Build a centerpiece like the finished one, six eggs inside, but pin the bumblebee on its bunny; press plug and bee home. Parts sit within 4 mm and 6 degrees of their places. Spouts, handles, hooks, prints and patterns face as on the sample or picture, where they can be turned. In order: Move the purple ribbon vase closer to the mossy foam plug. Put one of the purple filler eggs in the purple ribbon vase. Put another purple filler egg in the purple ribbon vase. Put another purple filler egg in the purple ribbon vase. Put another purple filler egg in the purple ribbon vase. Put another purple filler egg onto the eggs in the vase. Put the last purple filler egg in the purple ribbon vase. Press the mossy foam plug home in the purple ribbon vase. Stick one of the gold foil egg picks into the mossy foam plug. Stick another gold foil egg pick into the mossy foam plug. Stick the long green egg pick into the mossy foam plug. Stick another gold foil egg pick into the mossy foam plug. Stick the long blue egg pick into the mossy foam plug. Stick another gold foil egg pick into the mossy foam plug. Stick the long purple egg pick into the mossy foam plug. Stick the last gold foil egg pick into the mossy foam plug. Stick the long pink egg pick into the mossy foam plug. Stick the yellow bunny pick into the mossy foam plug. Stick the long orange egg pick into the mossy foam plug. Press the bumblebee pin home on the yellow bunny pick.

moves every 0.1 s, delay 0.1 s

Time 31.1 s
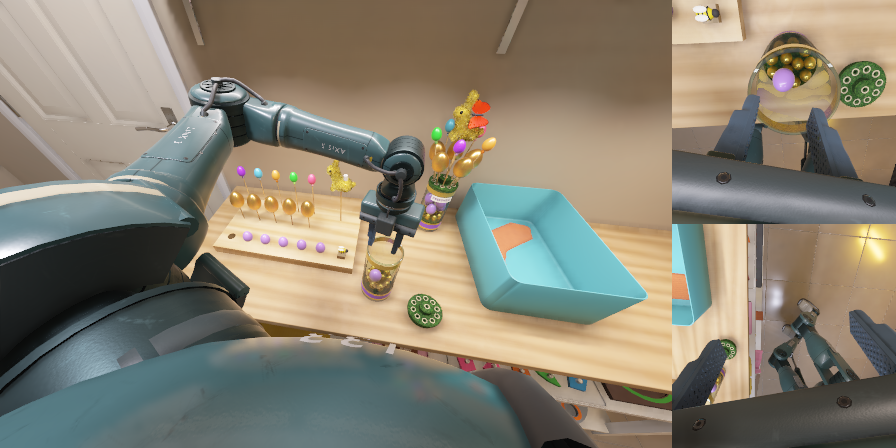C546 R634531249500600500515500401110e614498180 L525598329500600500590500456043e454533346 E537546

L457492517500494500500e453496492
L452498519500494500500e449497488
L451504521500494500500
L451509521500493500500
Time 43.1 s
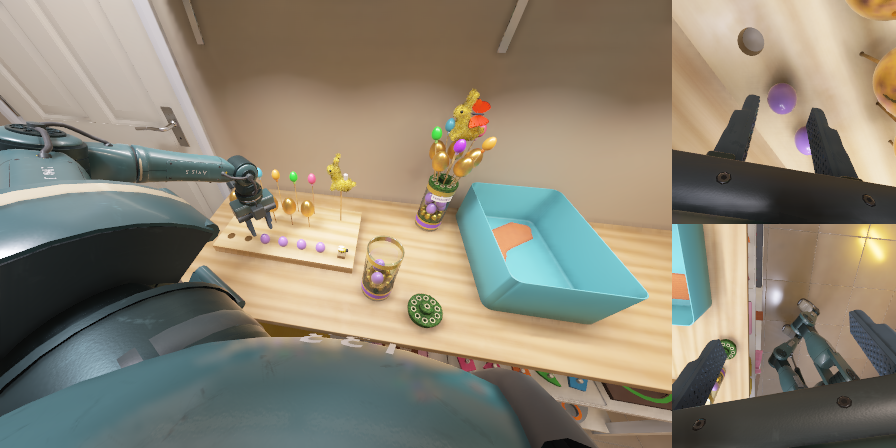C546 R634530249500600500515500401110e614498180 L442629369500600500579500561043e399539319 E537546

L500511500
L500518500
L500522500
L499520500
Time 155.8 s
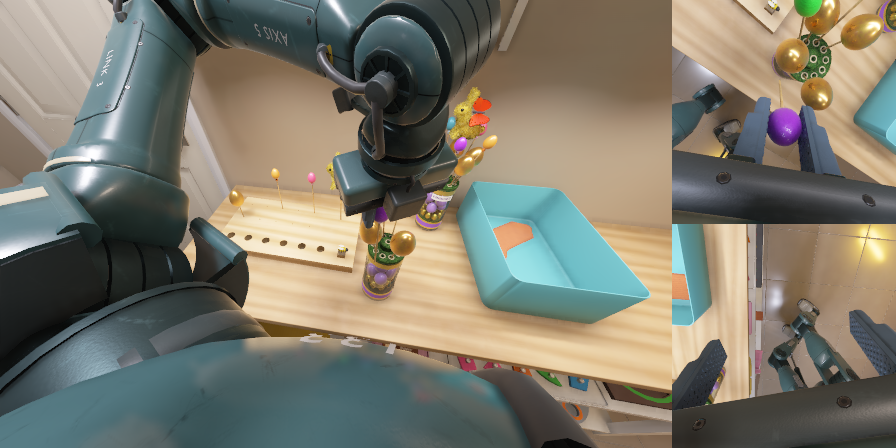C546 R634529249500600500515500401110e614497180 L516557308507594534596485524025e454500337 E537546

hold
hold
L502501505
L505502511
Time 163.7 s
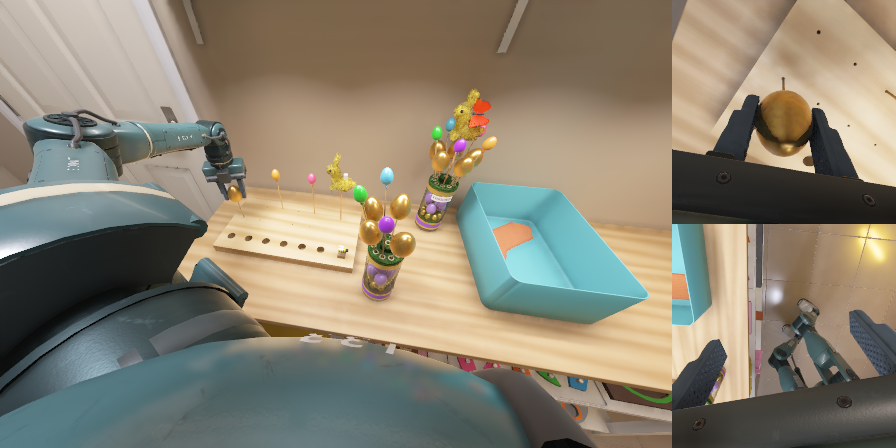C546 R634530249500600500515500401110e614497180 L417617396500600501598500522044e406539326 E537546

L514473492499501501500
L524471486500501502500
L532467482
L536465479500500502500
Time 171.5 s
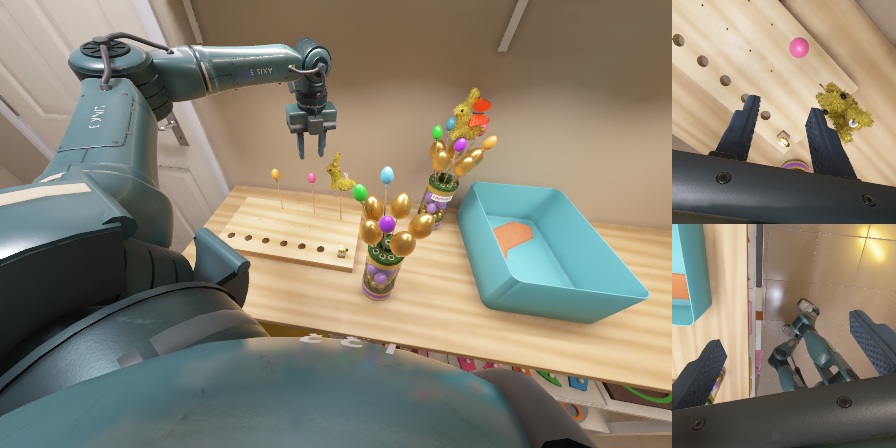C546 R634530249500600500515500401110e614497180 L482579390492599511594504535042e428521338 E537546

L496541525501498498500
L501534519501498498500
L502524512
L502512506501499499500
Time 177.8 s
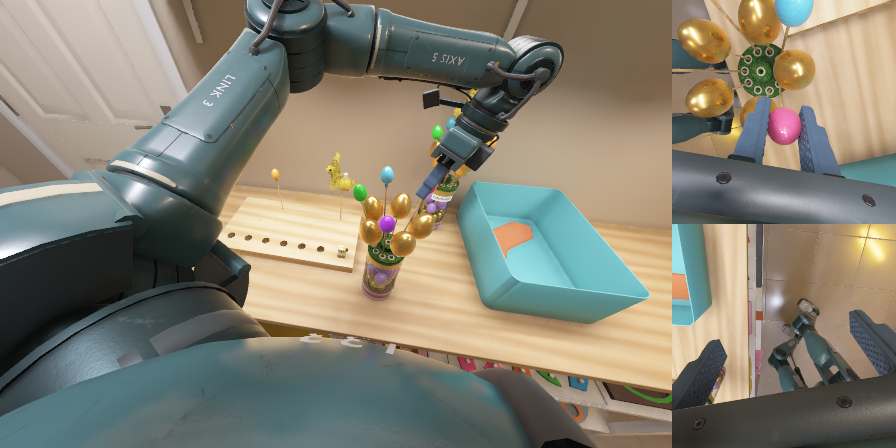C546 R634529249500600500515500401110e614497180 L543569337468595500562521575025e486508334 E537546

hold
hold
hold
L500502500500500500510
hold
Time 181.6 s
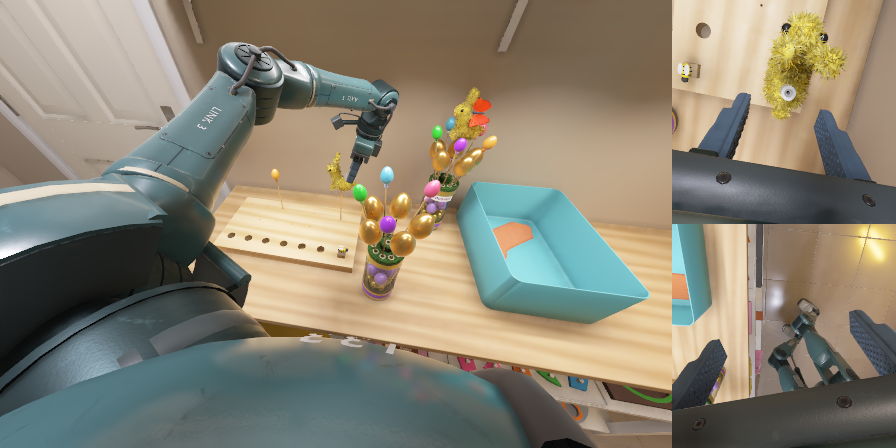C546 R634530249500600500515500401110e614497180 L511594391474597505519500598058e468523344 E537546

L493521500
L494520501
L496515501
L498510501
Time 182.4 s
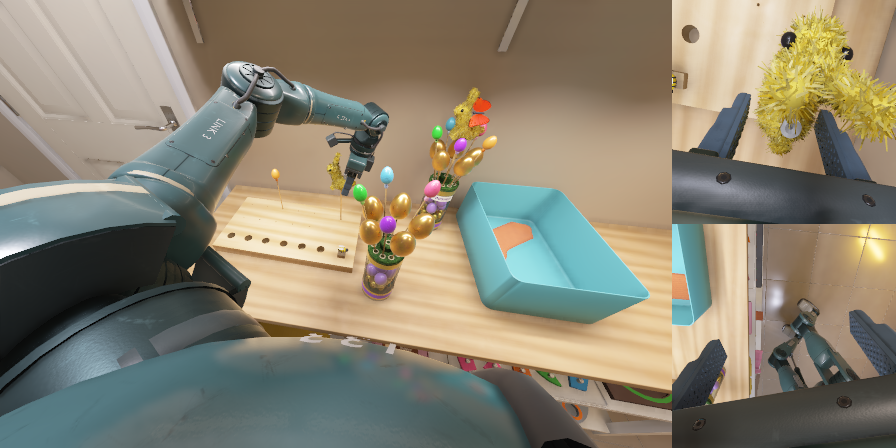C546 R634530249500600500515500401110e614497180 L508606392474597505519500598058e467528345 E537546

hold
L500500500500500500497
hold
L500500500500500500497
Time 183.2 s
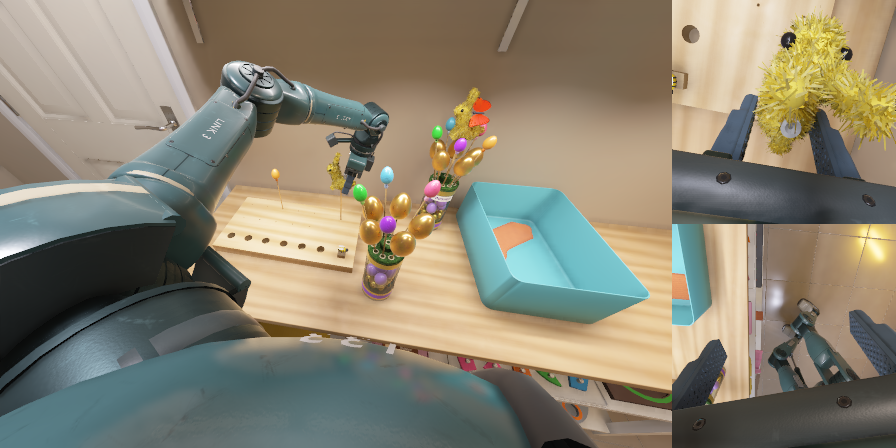C546 R634530249500600500515500401110e614497180 L508605392474597505519500598046e467528345 E537546

hold
L500500500500500500497
hold
L500500500500500500497
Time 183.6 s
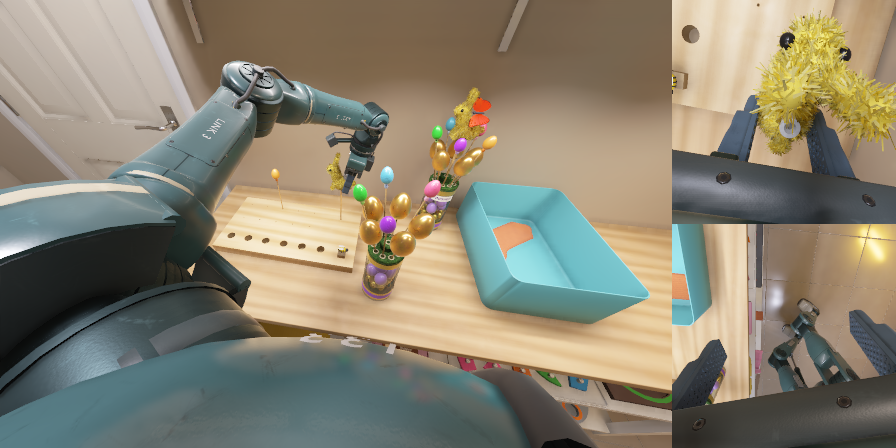C546 R634530249500600500515500401110e614497180 L508605392474597505519500598040e467528345 E537546

hold
L500500500500500500497
hold
L500500500500500500497
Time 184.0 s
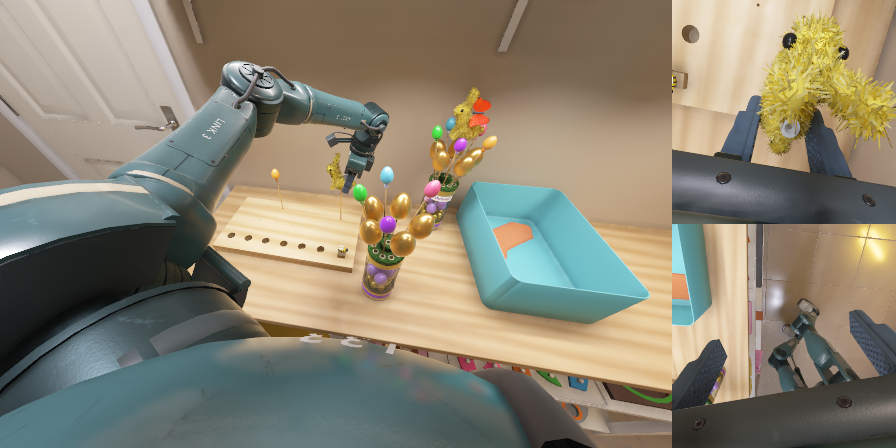C546 R634530249500600500515500401110e614497180 L508605392474597505519500598037e467528345 E537546

hold
L500500500500500500497
L500499500
L500495500500500500497
L500488500
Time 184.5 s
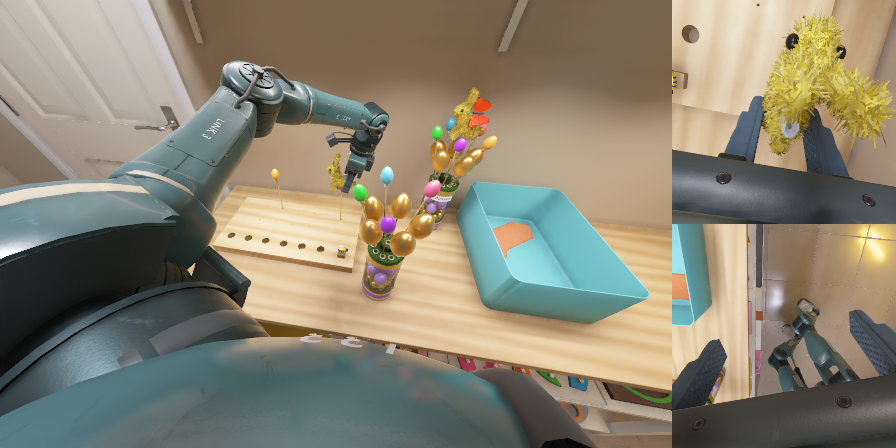C546 R634530249500600500515500401110e614497180 L508605392474597505519500598033e467528345 E537546

L500477500500500500497
L500472498
L503470495500502500500
L507470490500505499497
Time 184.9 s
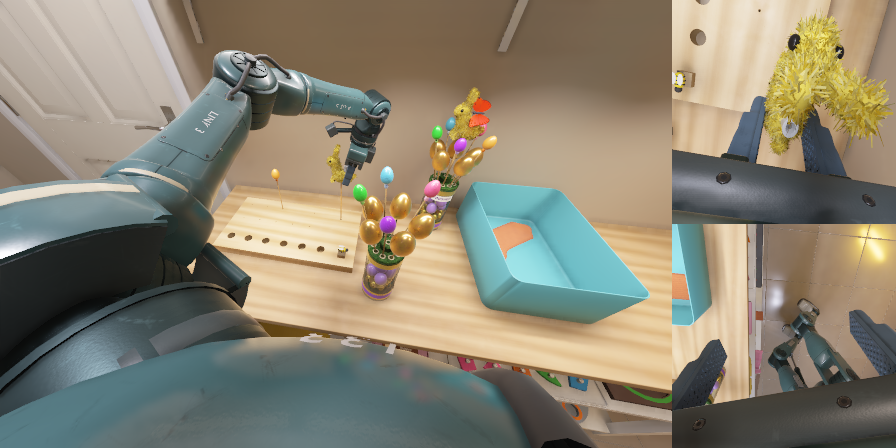C546 R634530249500600500515500401110e614497180 L508597392474597505519500598031e465524344 E537546

L515468483500507500500
L522465477500507500500
L529465474499507500497
L532467474499507500500
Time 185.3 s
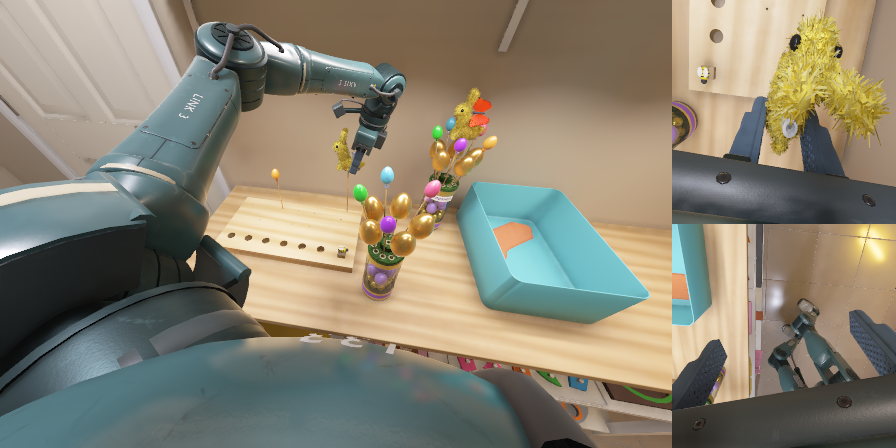C546 R634530249500600500515500401110e614497180 L514583385476597508528499596029e464516343 E537546

L535471473500507500500
L536472473500507500497
L536474472500507500500
L537476471500507500500
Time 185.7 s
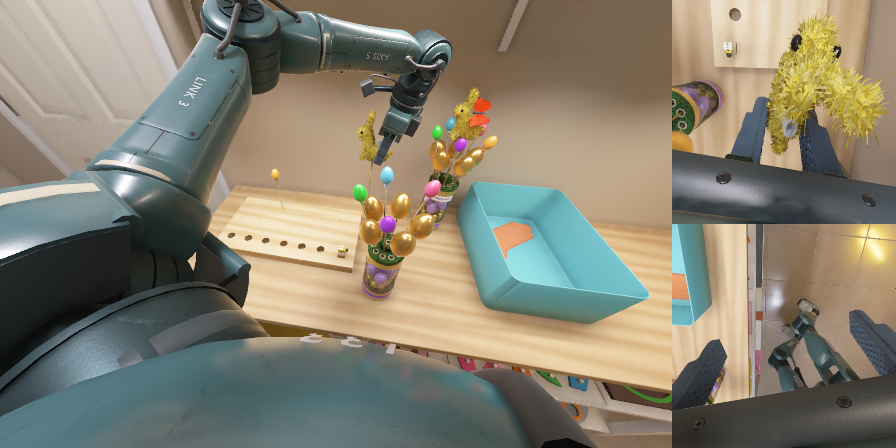C546 R634530249500600500515500401110e614497180 L529570374477597510538500593027e473510339 E537546

L537478469500507500500
L535479467500507500497
L533482464500508500500
L531484461500508500500
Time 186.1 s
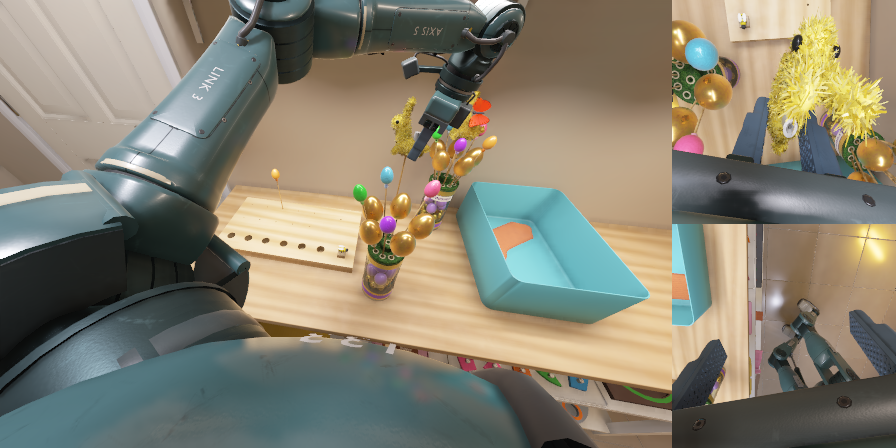C546 R634530249500600500515500401110e614497180 L544560360478597513548500588026e484505334 E537546

L527486457500507500500
L522488454500507500500e515488484
L515491451500508500500e510487486
L507494450500508500500e505488489
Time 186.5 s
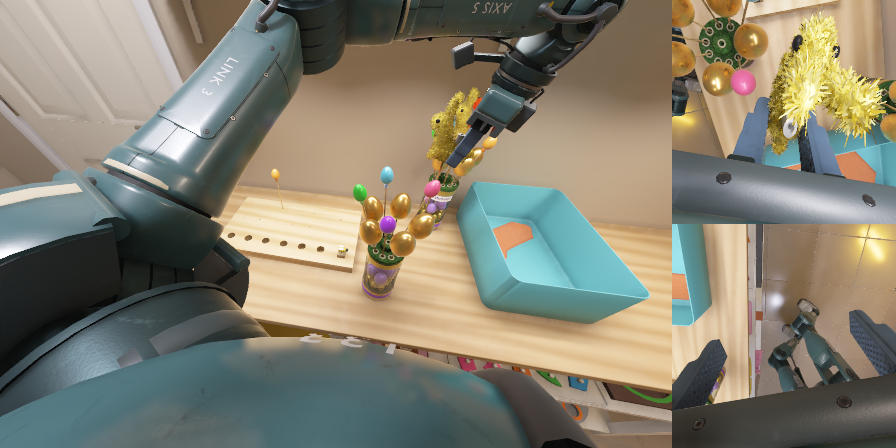C546 R634530249500600500515500401110e614497180 L556553342479597515557499582026e493501327 E537546

L498497451499507500500e499488493
L491499454499507501500
L484501462500506501500
L478503473500505500500
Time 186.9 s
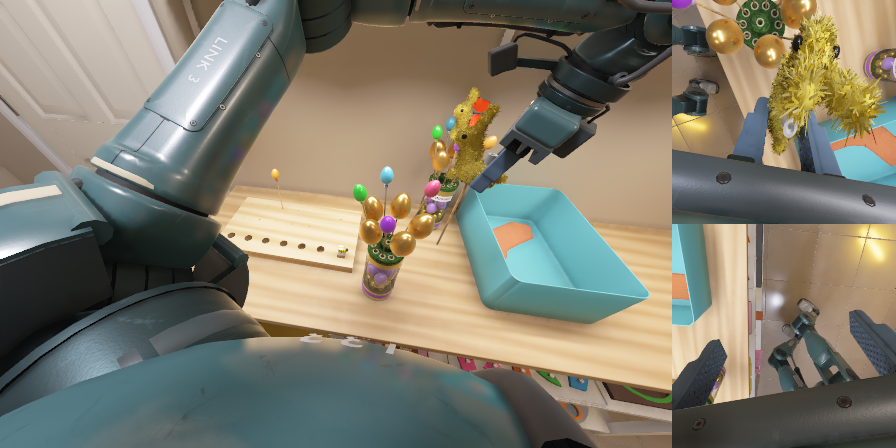C546 R634530249500600500515500401110e614497180 L556552321480596518566500575026e493496324 E537546

L476503486500504500500
L476502497499503500500
L481501504499502501500
L488500506500502501500
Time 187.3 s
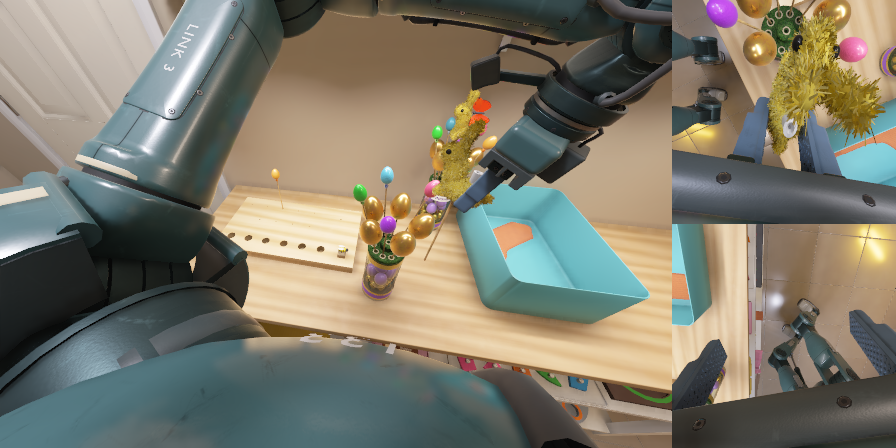C546 R634530249500600500515500401110e614497180 L546553313482596520571499570026e486493326 E537546

L494500504
hold
L500500501
hold
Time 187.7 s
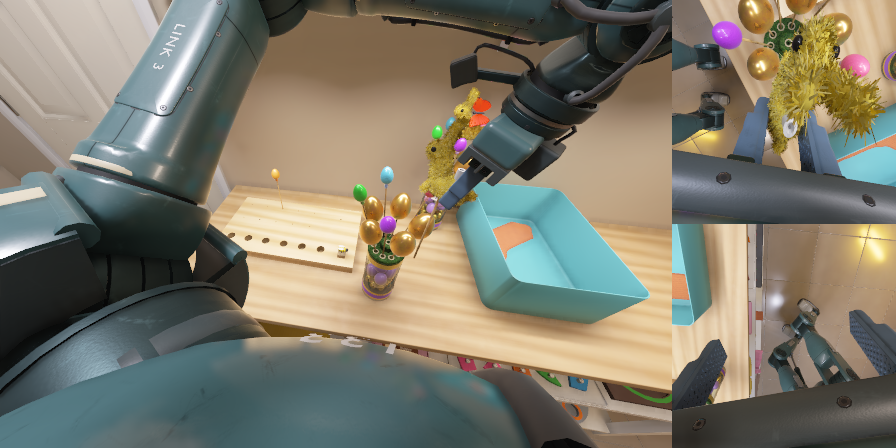C546 R634530249500600500515500401110e614497180 L543553315481596520573500569026e483494328 E537546

hold
hold
L496500504
L492500509
L487501515
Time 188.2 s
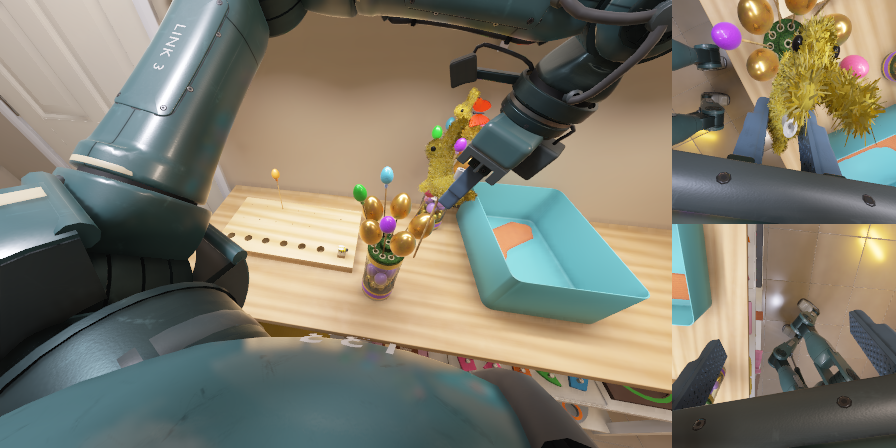C546 R634530249500600500515500401110e614497180 L542553316481596520573500569026e482494328 E537546

L483501518
L482501519e478501507
L483501518e478501506
L486503515e483502505
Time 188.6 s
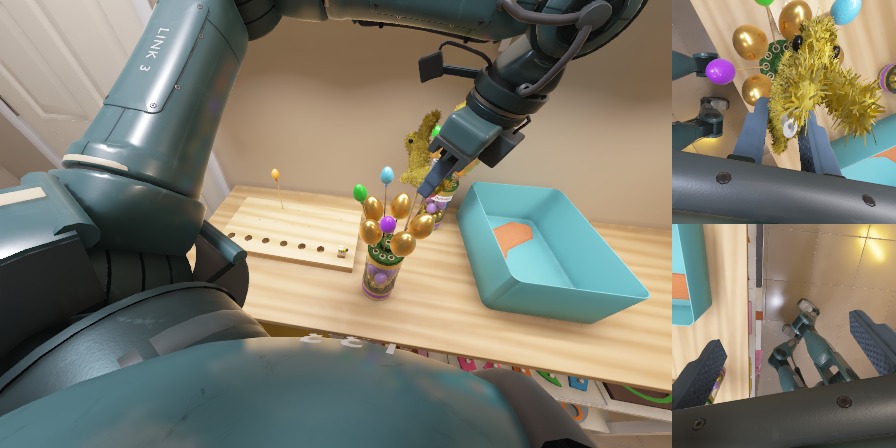C546 R634530249500600500515500401110e614497180 L536553323481596520572500569026e474495331 E537546

L490505511500500500500
L495507505
L499508502500498500500
L501507501500494500500
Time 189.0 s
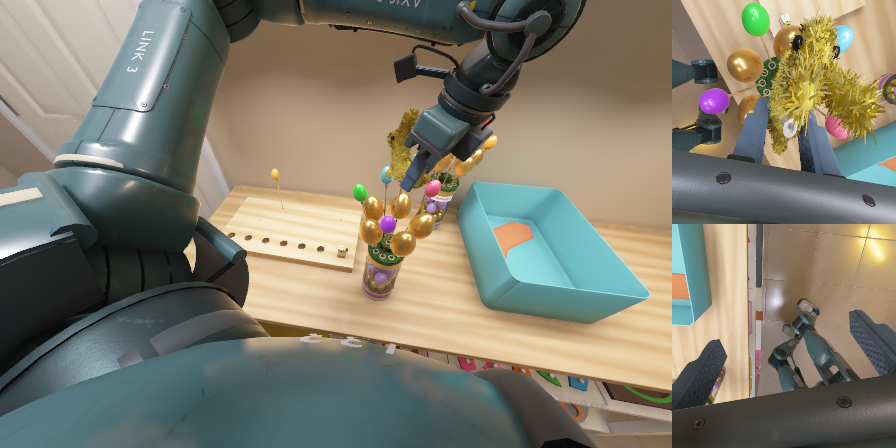C546 R634529249500600500515500401110e614497180 L531555327482596520573500569026e469496333 E537546

L501506501500491500500
L501508501500488500500
L501509502500485500500
L501510502500484500500
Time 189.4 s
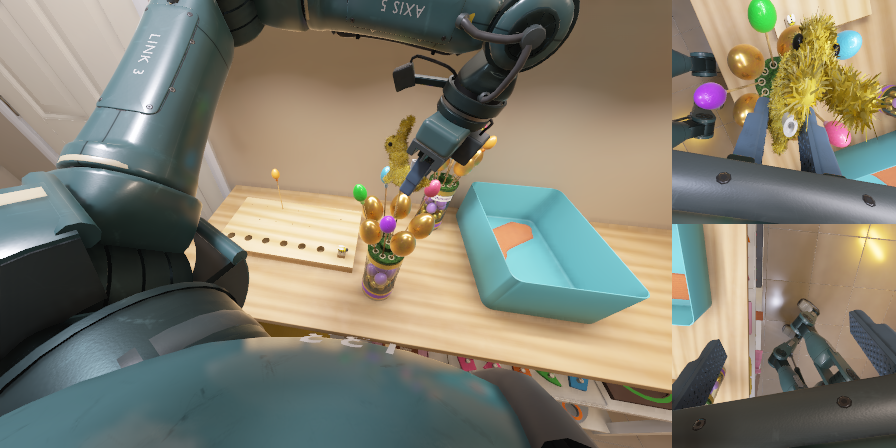C546 R634529249500600500515500401110e614497181 L532557328480596518564499577025e470497334 E537546

L501510502500485500500
L501510502500485500500
L501509502500484500500
L501509502500484500500
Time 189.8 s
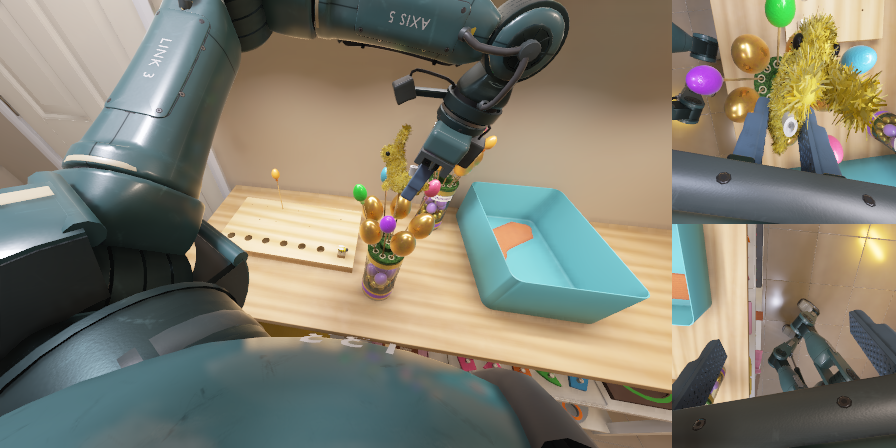C546 R634530249500600500515500401110e614497181 L532560329476596512545500590025e472498334 E537546

L501510502500485500500
L500510502500487500500
L500509502500489500500
L500510501
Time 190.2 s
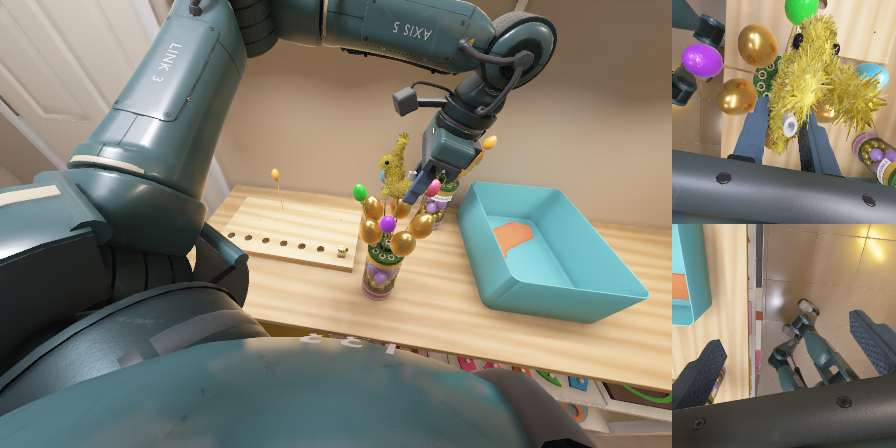C546 R634529249500600500515500401110e614497181 L532563329474596507524500597025e473499334 E537546

L500512501501498500500e501501500
hold
hold
hold
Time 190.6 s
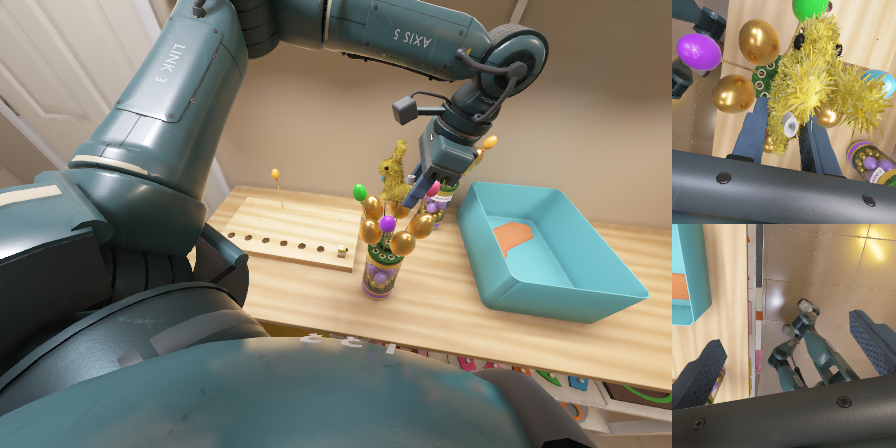C546 R634529249500600500515500401110e614497181 L532565330473596506519499598026e474499335 E537546

hold
hold
hold
hold
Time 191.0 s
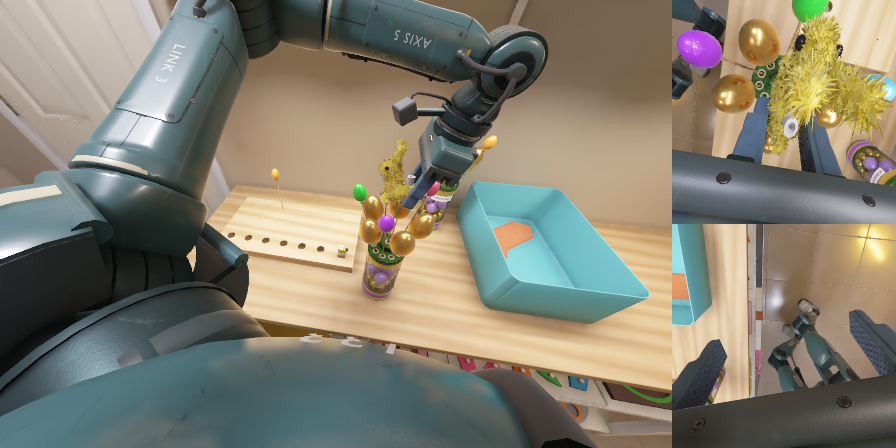C546 R634529249500600500515500401110e614497181 L532565330473596506519499598026e474499334 E537546

hold
hold
hold
hold
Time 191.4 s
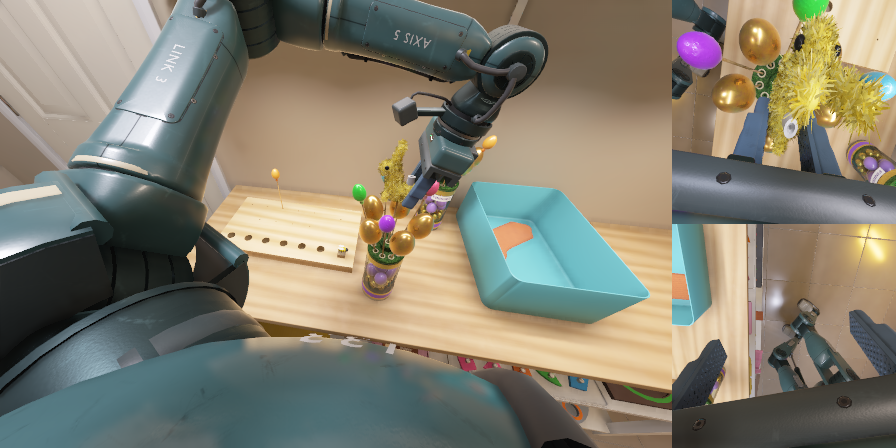C546 R634529249500600500515500401110e614497181 L532565330473596506519499598025e474499334 E537546

hold
hold
L500505500499500499525
hold
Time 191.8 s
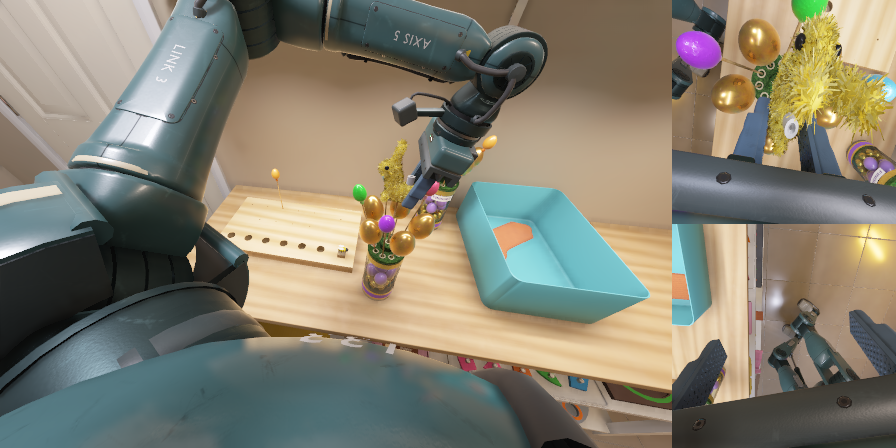C546 R634529249500600500515500401110e614497181 L532566330473596506519499598025e474499334 E537546

L500503500500500500500
hold
L500499500
hold
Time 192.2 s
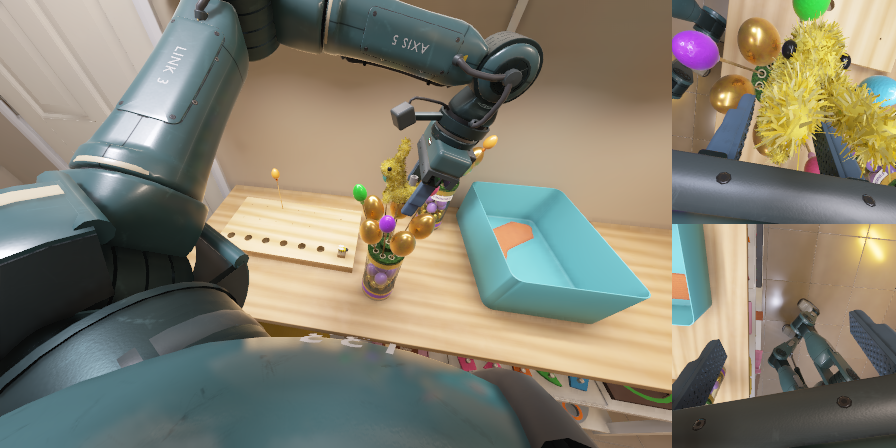C546 R634529249500600500515500401110e614497181 L532567329474596505519500598050e474500335 E537546

hold
hold
L500499499
L502494499
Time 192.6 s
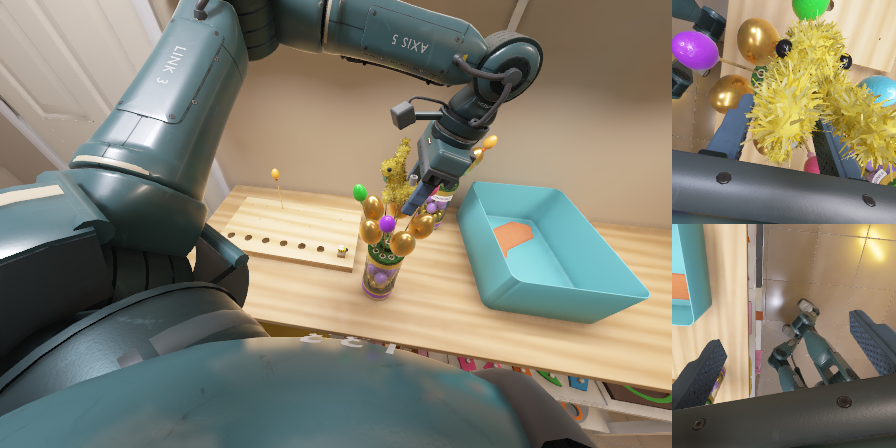C546 R634529249500600500515500401110e614497181 L532567329474596506518499598050e474500335 E537546

L504488499
L506478499
L508470499500500500492
L508470501499501500500
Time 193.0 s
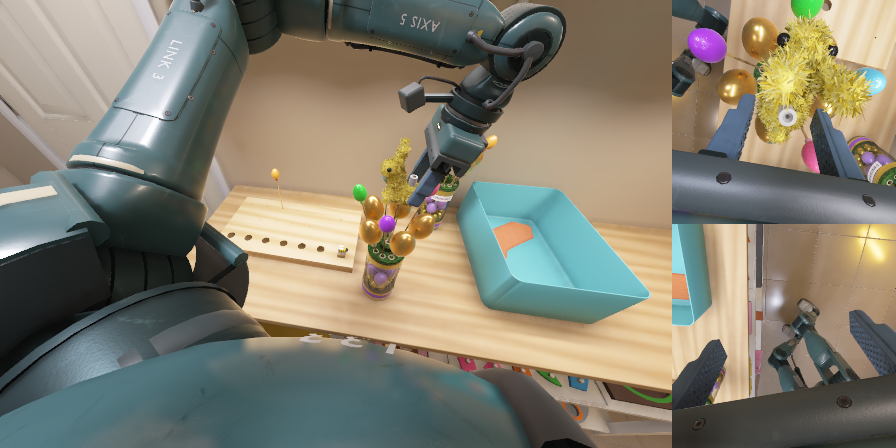C546 R634529249500600500515500401110e614497180 L534559329474596506519499598050e475498333 E537546

L508474506499502499500
L506482517499503499500
L503488528499504498500
L497496538498506497500
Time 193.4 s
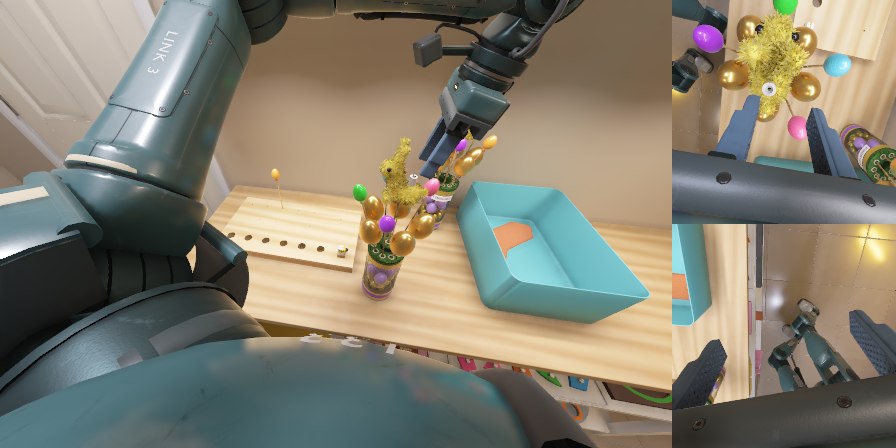C546 R634529249500600500515500401110e614497181 L537549334475597505522500598042e476496331 E537546

L490503543498507497500e487507508
L481511542498508497500
L473516538498509497500
L464520532498509497500
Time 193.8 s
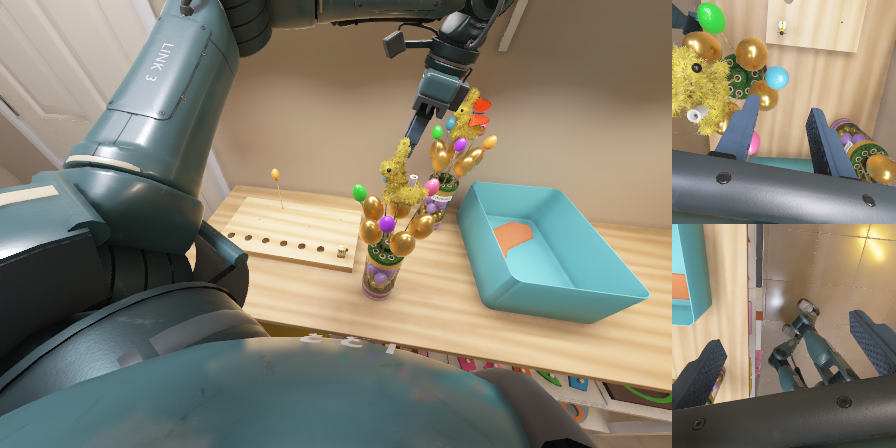C546 R634529249500600500515500401110e614497180 L532552352480598504533503594042e470499335 E537546

L458522525498509497500
L455523520498509497500
L453522517498508497500
L452522515498507497500e452516499
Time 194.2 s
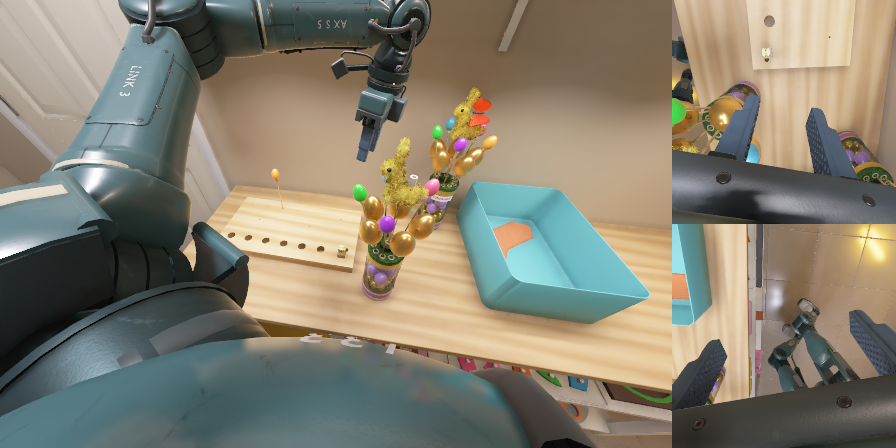C546 R634529249500600500515500401110e614497180 L513561362486599503545504589042e452507339 E537546

L452521515498507497500e454516495
L452520516498507497500
L453520518499507498500
L454520521499507498500
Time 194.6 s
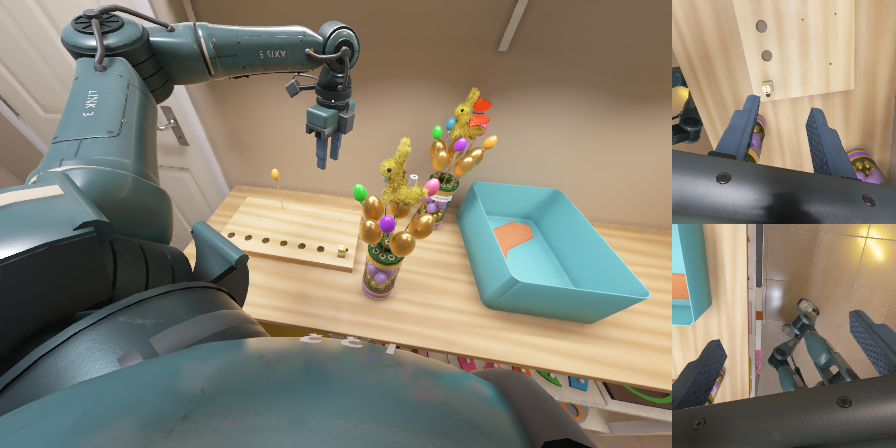C546 R634529249500600500515500401110e614497180 L493570369491600502555503584042e432514338 E537546

L456520524499507498500
L457520527499506498500
L460519530499505498500
L462519534500505498500e491507496
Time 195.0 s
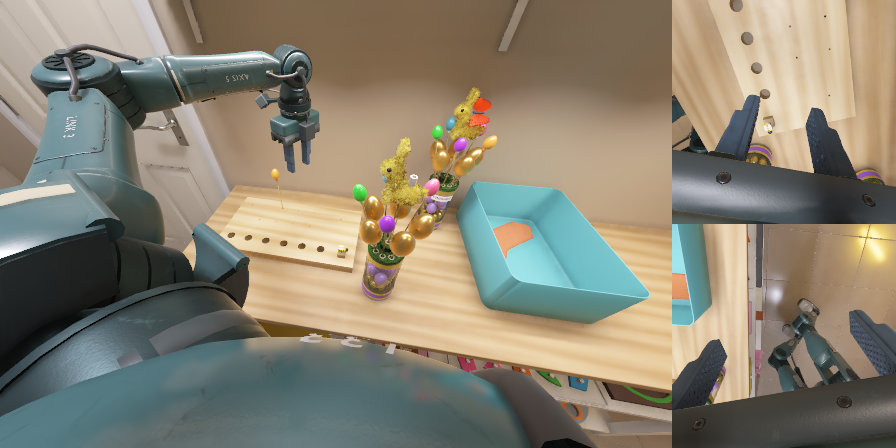C546 R634529249500600500515500401110e614497180 L474579380495600501563503578042e419523334 E537546

L465520536500506498500
L467520538500505498500
L470521539500505499500
L475521536500505499500
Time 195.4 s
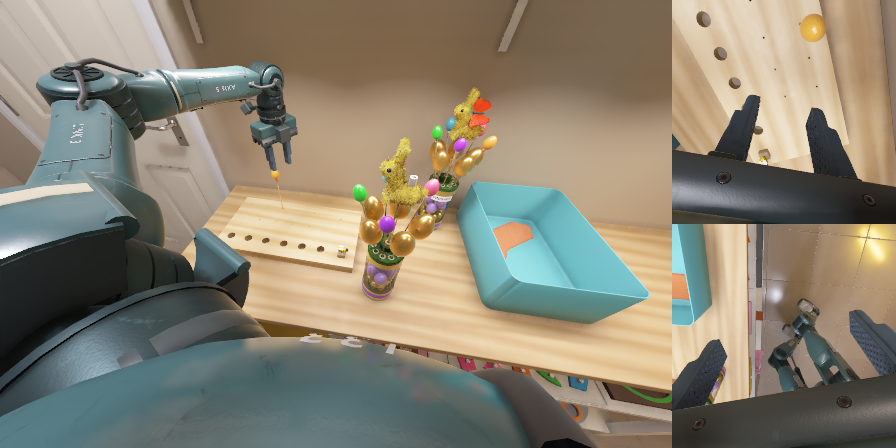C546 R634530249500600500515500401110e614497180 L458588395498600500568501573042e417526333 E537546

L481520530500504499500
L487516521
L493511512501502499500
L497506505
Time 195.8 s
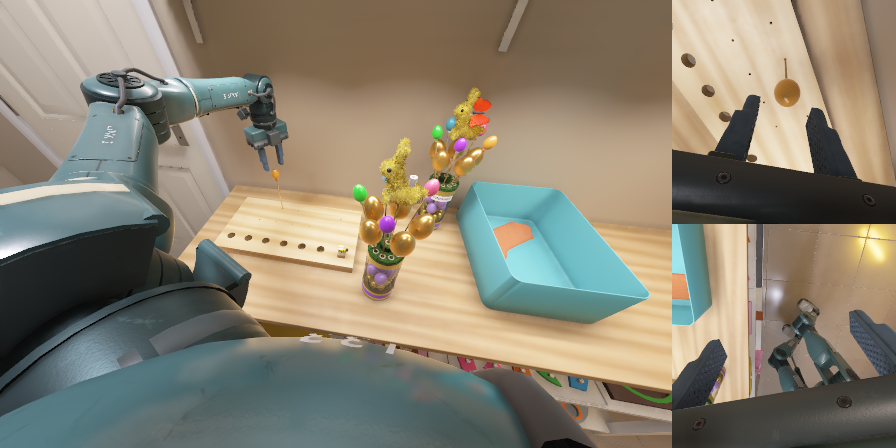C546 R634530249500600500515500401110e614497180 L451596407500600500572501570042e424529337 E537546

hold
hold
hold
L501505500
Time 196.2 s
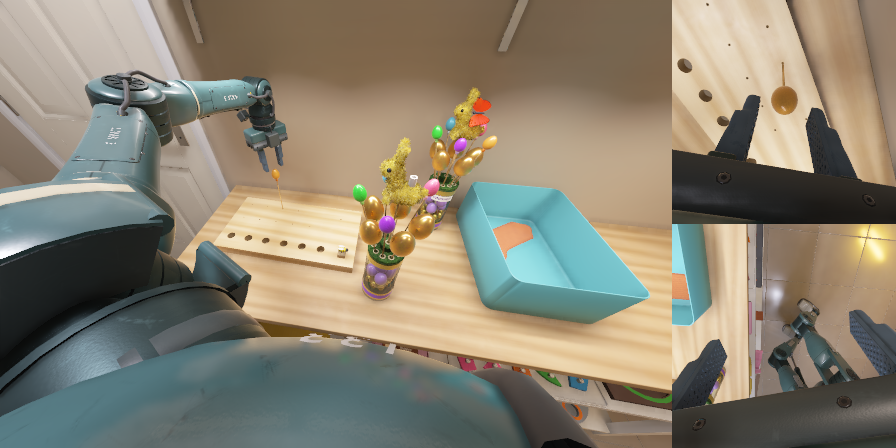C546 R634530249500600500515500401110e614497180 L450597407500600500573500569042e424530338 E537546

L501512500
L501520500
L500524500
L500521500
